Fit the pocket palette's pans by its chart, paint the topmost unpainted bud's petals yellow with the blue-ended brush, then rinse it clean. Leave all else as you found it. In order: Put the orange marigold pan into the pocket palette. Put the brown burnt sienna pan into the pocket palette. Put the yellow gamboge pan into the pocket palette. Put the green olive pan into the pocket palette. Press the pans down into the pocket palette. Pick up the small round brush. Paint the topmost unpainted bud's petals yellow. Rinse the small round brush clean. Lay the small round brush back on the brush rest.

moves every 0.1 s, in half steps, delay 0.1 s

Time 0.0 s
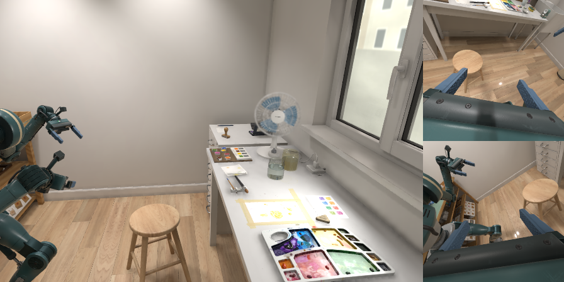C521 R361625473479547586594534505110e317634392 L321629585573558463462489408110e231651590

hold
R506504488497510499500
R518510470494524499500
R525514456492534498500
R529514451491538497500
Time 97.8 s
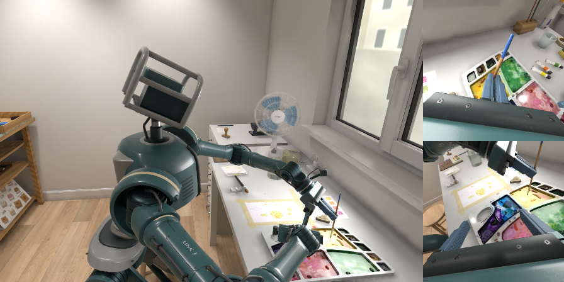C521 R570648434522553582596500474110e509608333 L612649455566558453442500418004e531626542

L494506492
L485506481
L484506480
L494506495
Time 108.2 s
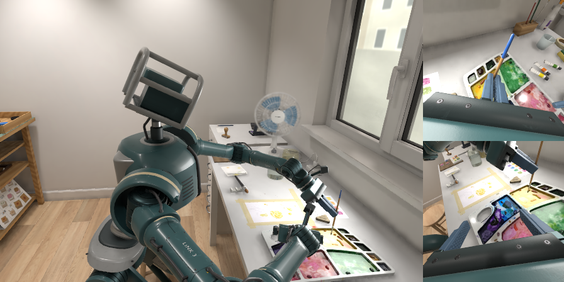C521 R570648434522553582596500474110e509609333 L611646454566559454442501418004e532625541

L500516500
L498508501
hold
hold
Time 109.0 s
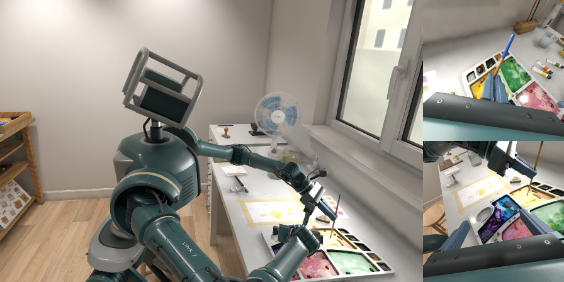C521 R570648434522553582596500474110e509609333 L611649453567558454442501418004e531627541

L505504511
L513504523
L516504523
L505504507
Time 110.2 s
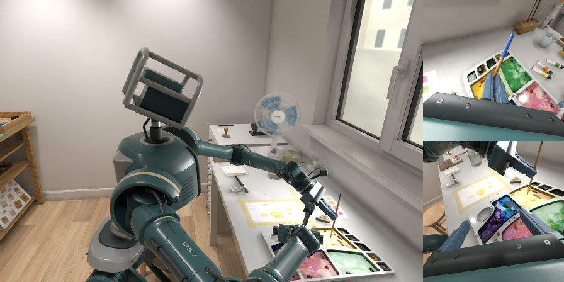C521 R570648434522553582596500474110e509609333 L612649456566559453442500418004e531627541

L492504488e502496499
L484504480
L485504479
L495504493
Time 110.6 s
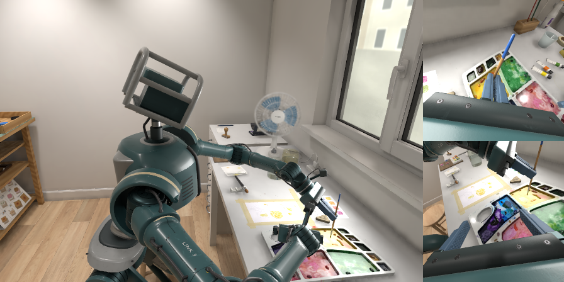C521 R570648434522553582596500474110e509609333 L610649453567559454443501418004e531626541

L507504510
L515504521
L515504521
L505504507
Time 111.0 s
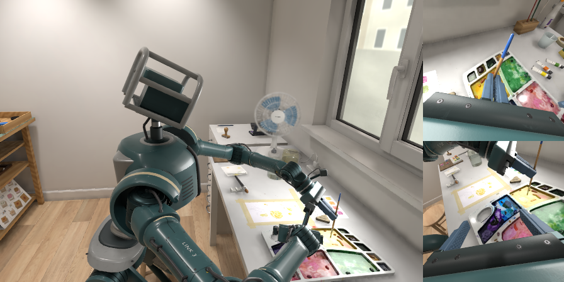C521 R570648434522553582596500474110e509609333 L612649455566558453442500418004e531626541

L493504490
L486504480
L485504479
L495504493
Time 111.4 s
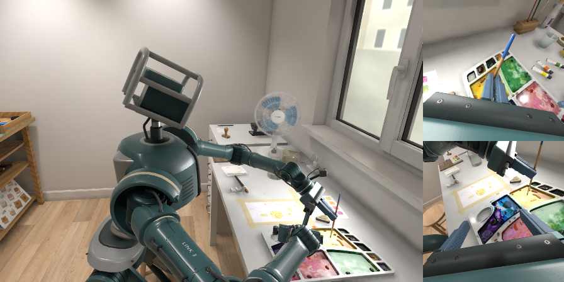C521 R570648434522553582596500474110e509609333 L610649453567559454443501418004e531627541

L507504510
L515504521
L515504521
L505504507
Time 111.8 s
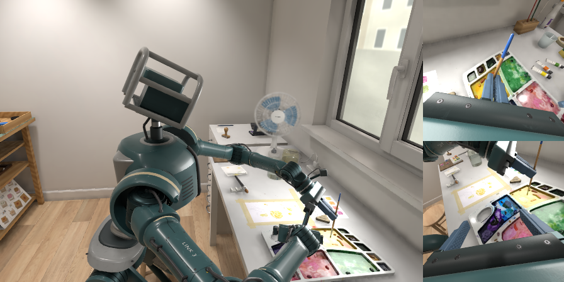C521 R570648434522553582596500474110e509609333 L612649455566559453442500418004e531626541

L494504492
L492504488
hold
hold
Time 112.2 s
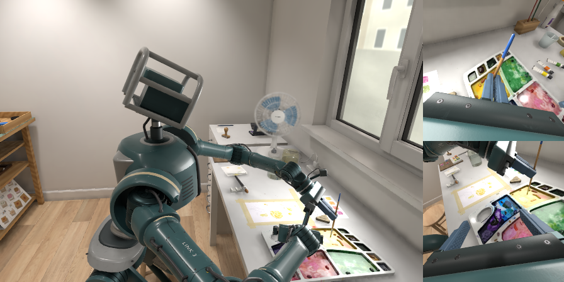C521 R570648434522553582596500474110e509609333 L611649455567559454443501418004e531626541

hold
L493504490
L489504484
L497504492
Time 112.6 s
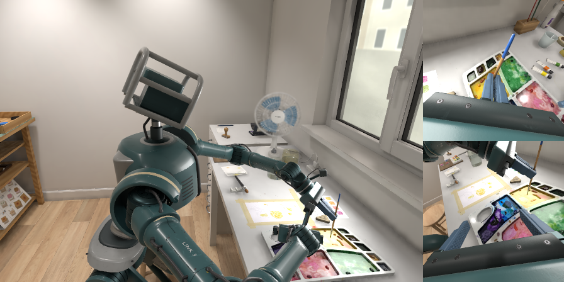C521 R570648434522553582596500474110e509609333 L610649453567558454443501418004e531627541

L508504509
L516504520
L515504521
L505504507
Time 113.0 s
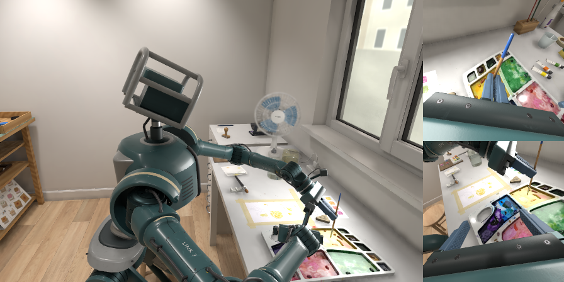C521 R570648434522553582596500474110e509609333 L612649455566559453442500418004e531626541

L493504490
L486504480
L485504479
L495504493
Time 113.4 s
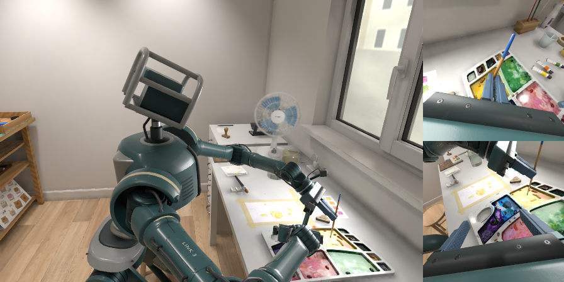C521 R570648434522553582596500474110e509609333 L611649454567559454443501418004e531627541

L507504510
L515504521
L515504521
L505504507
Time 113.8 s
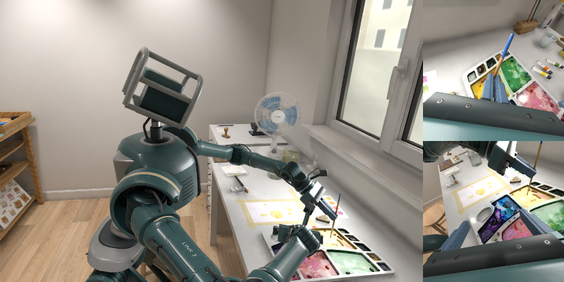C521 R570648434522553582596500474110e509609333 L612649455566559453442500418004e531627541

L493504490
L485500479
L483496475
L490490482e505492494
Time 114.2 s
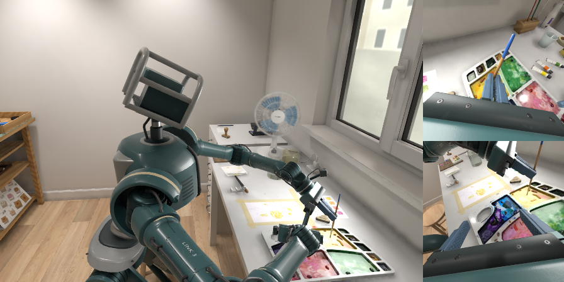C521 R570648434522553582596500474110e509609333 L610649453566559454442501418004e531627541

L494486492
L498488497
hold
hold
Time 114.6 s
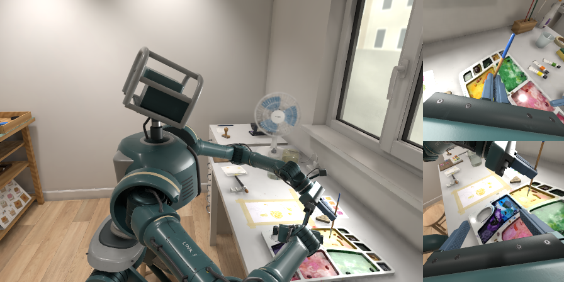C521 R570648434522553582596500474110e509609333 L609647452566559454442500418004e532626540

hold
L497484509
L494472519
L490466528
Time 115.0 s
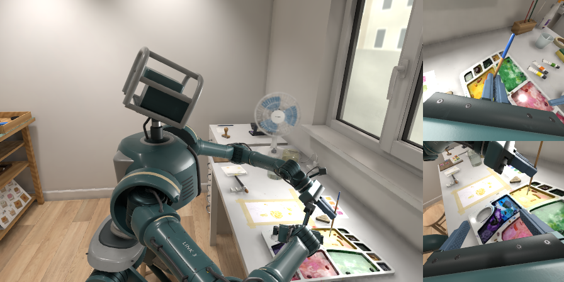C521 R570648434522553582596500474110e509609333 L609644454566559454442500418004e531624542

L488472535
L486484546
R502500506 L481494554500498500500
R511506536e531490524 L479500558
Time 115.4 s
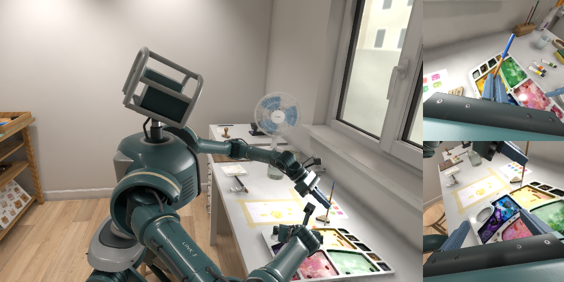C521 R570648434522553582596500474110e509609333 L606640461566559454443501418004e529623547

R522514570e552494544 L480502560
R525516589e564498561 L482504559
R526516591e564496568 L480502560500498500500
R525516589e559498571 L479504558
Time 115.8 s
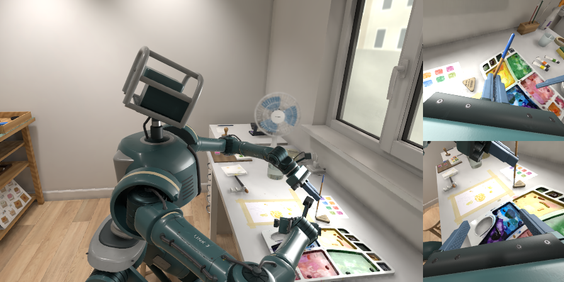C521 R574651448522553582597500474110e518608341 L602641473567559454443501418004e522622557

R525516589e554500575 L482502559
R525516589e550500580 L482502559
R527516588 L481506557500498500500
R526518587 L483510553
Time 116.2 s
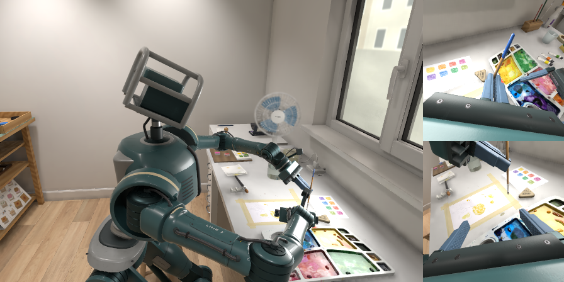C521 R579654467522553582597500474110e529608357 L598641486567559455444501417004e513620567

R524522583 L484516547
R521528573 L487524538
R519532562 L489528530
R512530545 L492526520
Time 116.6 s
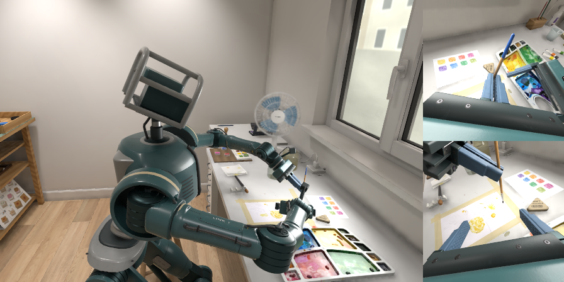C521 R584659484522553582597501474110e535611374 L595645495568559456445501417004e505619573

R509522530 L496518515
R505512514 L497508507
hold
L500500500
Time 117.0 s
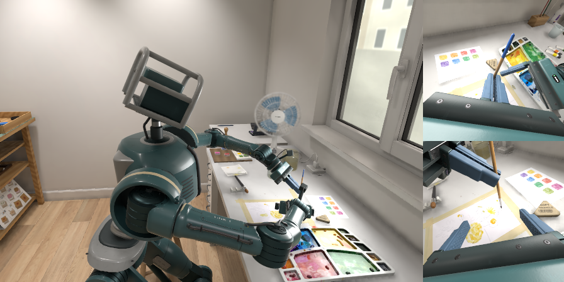C521 R585663489522553582596501474110e536616382 L594648497568559456445501417004e502619574

hold
hold
L498490494
L496482488
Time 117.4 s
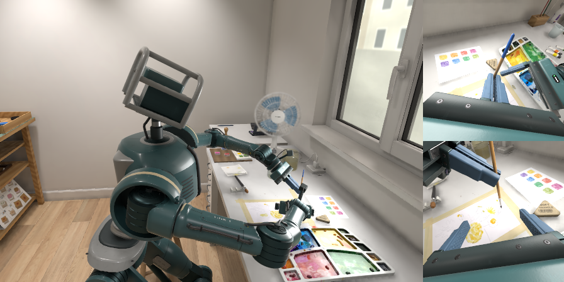C521 R585663489522553582596500474110e536616382 L594648497568559456445501417004e502619574

L495478486
L495480486
L496488491
hold
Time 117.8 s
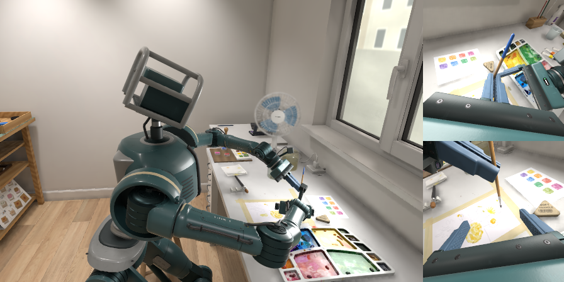C521 R585663489522553582596500474110e536616382 L593644495568559456445501417004e503618574

hold
hold
L499470534500492500500
L498440572500482500500
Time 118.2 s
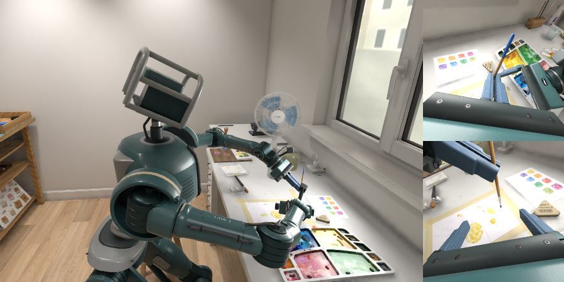C521 R585663489522553582596500474110e536616381 L592644495568559456445501416004e503618574

L496424590500478500500
L497428587499478503500
L496432590500476500500
L497438597500474500500
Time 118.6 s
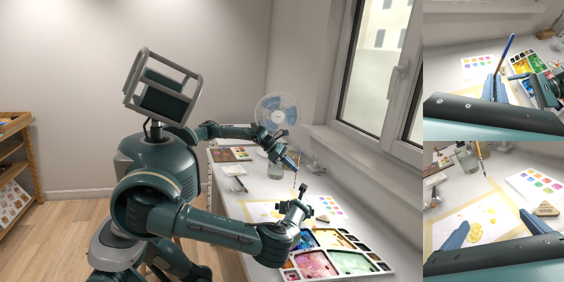C521 R585663489522553582596500474110e536616381 L592628513574559467459500409004e496611579

L494450604500472500500
L494458608500468500500
L492468612500466500500
L492474615500464500500
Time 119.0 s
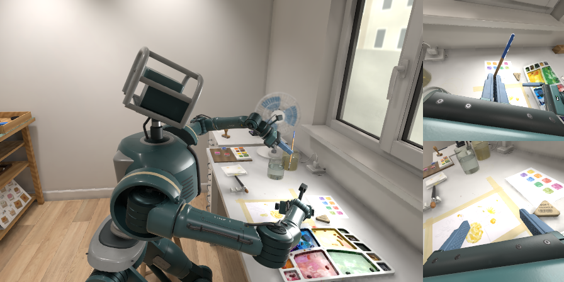C521 R585663489522553582596500474110e536616381 L590618535579559483479500402004e486605583

L490482619500462500500
L489486617500462500500
L490486619500462500500
L491492613501464502500
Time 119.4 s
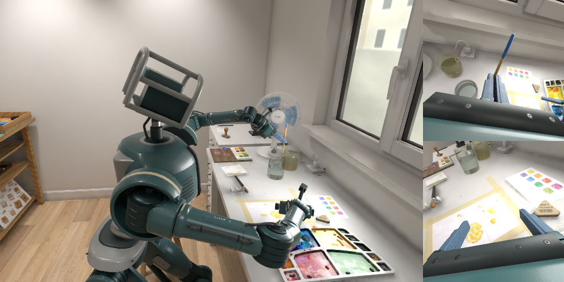C521 R585663489522553582596500474110e536616381 L588614562581559507509500400004e475601585

L491520589501470502500
L492550559502480499500
L496570529502490499500
L500576510
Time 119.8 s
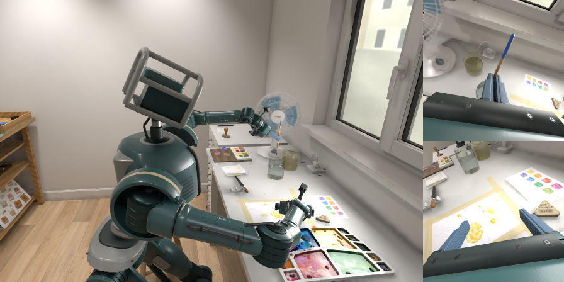C521 R585663489522553582596500474110e536616381 L586620576579559520524500403004e471599586

L500578500
L499578498
L499578498
L500574500
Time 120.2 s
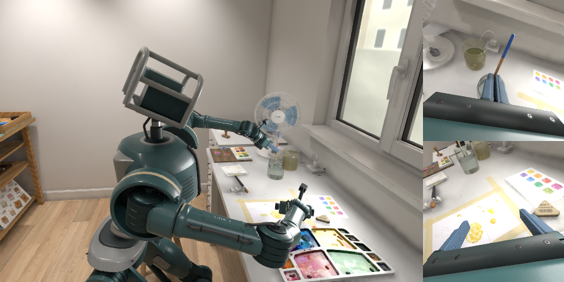C521 R585663489522553582596500474110e536616381 L586637576578559520525500403004e470599586

L500548507
L499518513
L489502505
L482500491
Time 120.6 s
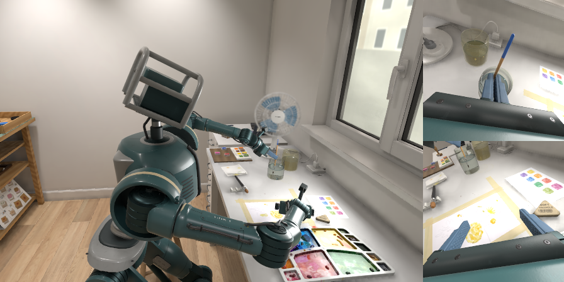C521 R585663489522553582596500474110e536616381 L586645578578559520525500403004e471600586

L492498478
L513500476
L528500491
L526500513
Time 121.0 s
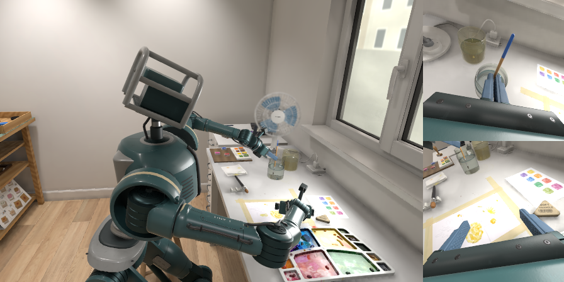C521 R585663489522553582596500474110e536616381 L586645574578559520525500403004e471600586

L507498524
L487500524
L474500508
L475500488
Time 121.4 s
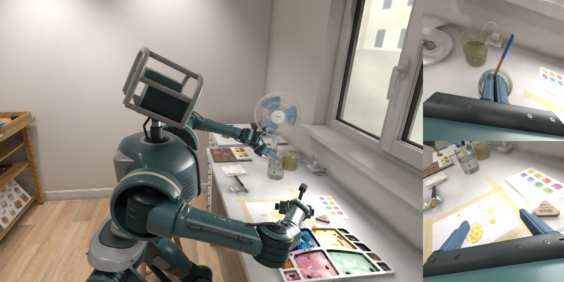C521 R585663489522553582596500474110e536616382 L586645578578559520525500403004e471600586

L493500476
L513500476
L526500492
L524500513
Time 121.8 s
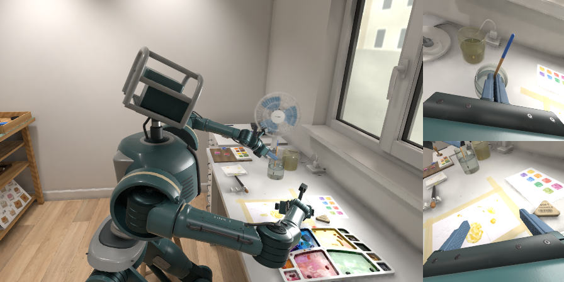C521 R585663489522553582596500474110e536616381 L586645574578559520525500403004e471600586

L507500524
L488500525
L475500510
L475500488
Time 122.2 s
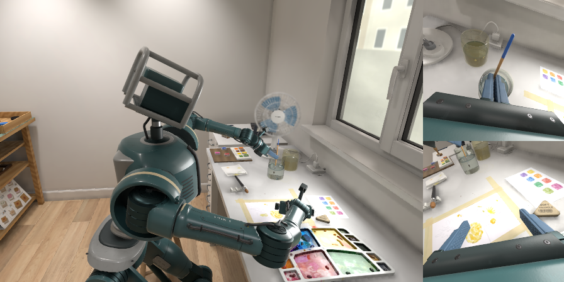C521 R585663489522553582596500474110e536616381 L586645578578559520525500403004e471600586

L492500478
L511500480
L515500494
L508500509
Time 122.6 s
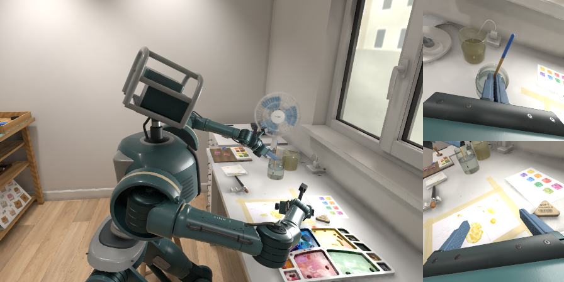C521 R585663489522553582596500474110e536616381 L586645574578559520525500403004e471600586

hold
L499500503
hold
hold
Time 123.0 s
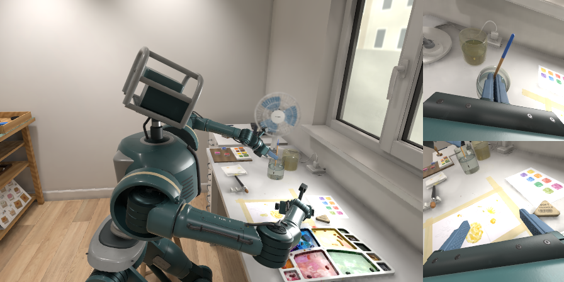C521 R585663489522553582596500474110e536616381 L586645576578559520525500403004e471600586

L500486500
L500470500
L500462500
L500462500
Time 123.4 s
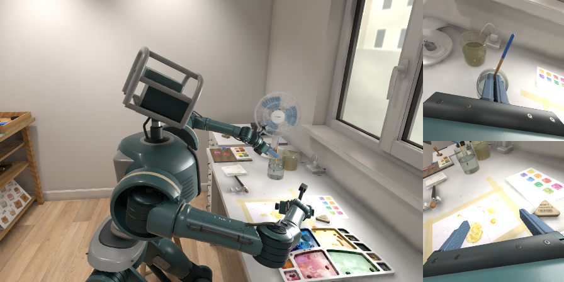C521 R585663489522553582596500474110e536616381 L586641576578559520525500403004e471600586

L501464502
L500462500
L500462500
L500456500
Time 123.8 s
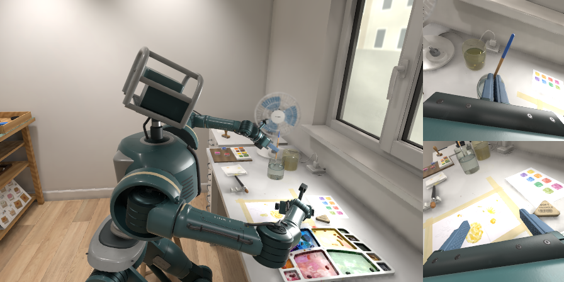C521 R585663489522553582596500474110e536616381 L586633576578559520525500403004e470599586

L500446500
L500436500
L500432500
L501432502
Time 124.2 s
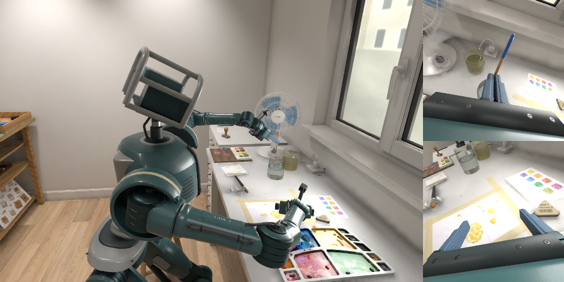C521 R585663489522553582596500474110e536616381 L586621576578559520525500403004e470599586

L502432499
L501430497
L500422493500502500500
L504424481500506500500
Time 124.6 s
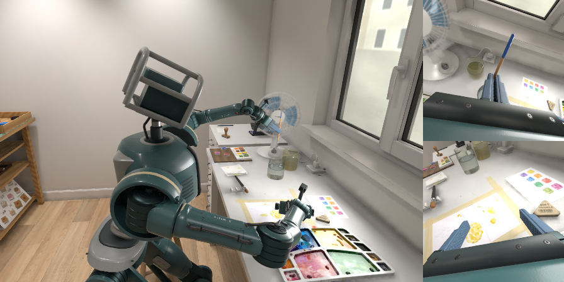C521 R585663489522553582596500474110e536616382 L586607576578559520524500403004e474600585

L507458444500518500500
L510496408500528500500
L509522389500534500500
L509530387500536500500
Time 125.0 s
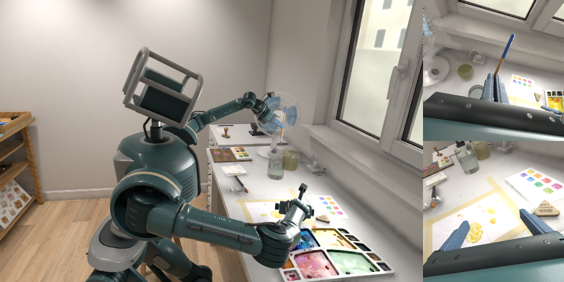C521 R585663489522553582596500474110e536616382 L587600562580559509510500401004e481602584

L510538388500534500500
L509542389500534500500e524514493
L508548392500532500500e524514493
L508554399498532501500
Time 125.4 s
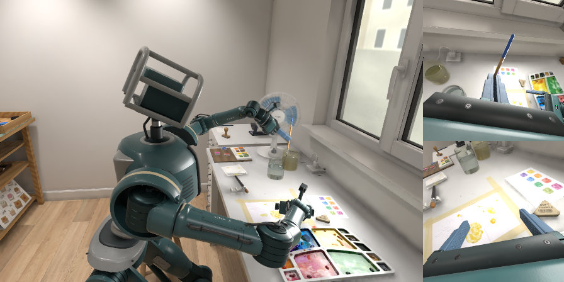C521 R585663489522553582596500474110e536615382 L589608539580559489486501401004e486605583

L509560404498530501500
L507566408500530500500
L505568409500528500500
L505568409500528500500
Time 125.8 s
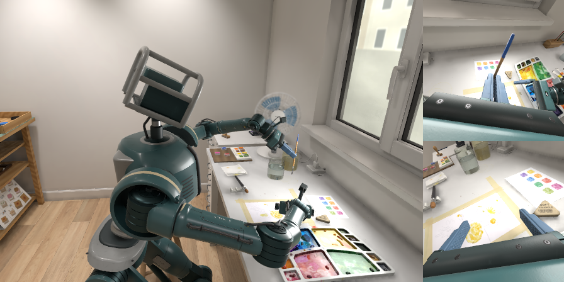C521 R585663489522553582596500474110e536615382 L591621519576559472465501406004e493610580

L508570409500528500500
L506570418499526498500
L504566442499518498500e520526484
L501560466500510500500
